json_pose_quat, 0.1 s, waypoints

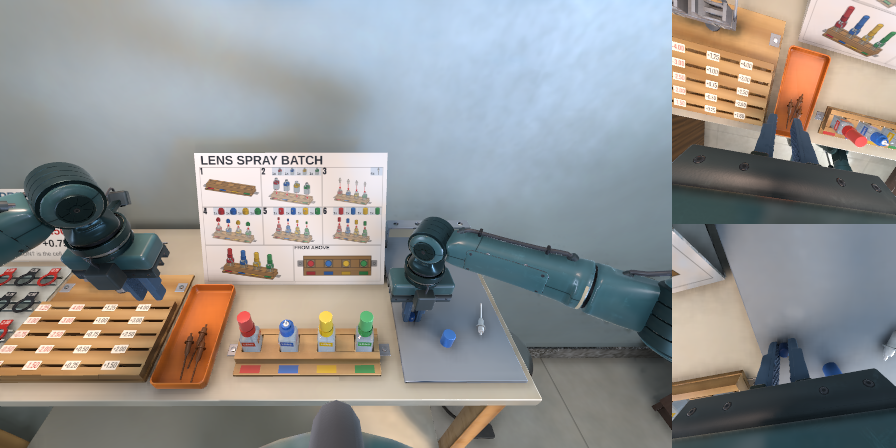R 465 -156 821, -2 0 -100, 2 -100 0, 13. L 417 308 962, 11 0 -99, 2 -100 0, 20. Base. Head 0 40. Camera 114 0 1363, 76 0 -64, 0 -100 0
{"right": {"position": [0.465, -0.156, 0.821], "rotation": [0.000, 1.000, 0.008, -0.010], "gripper": 0.013}, "left": {"position": [0.417, 0.308, 0.962], "rotation": [0.002, -0.999, -0.009, -0.053], "gripper": 0.020}, "base": [0.000, 0.000, 0.000], "head": [0.001, 0.700]}

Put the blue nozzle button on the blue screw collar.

{"right": {"position": [0.465, -0.156, 0.854], "rotation": [-0.001, 1.000, 0.002, -0.009], "gripper": 0.007}, "left": {"rotation": [0.002, -0.998, -0.010, -0.056]}, "head": [-0.016, 0.698]}
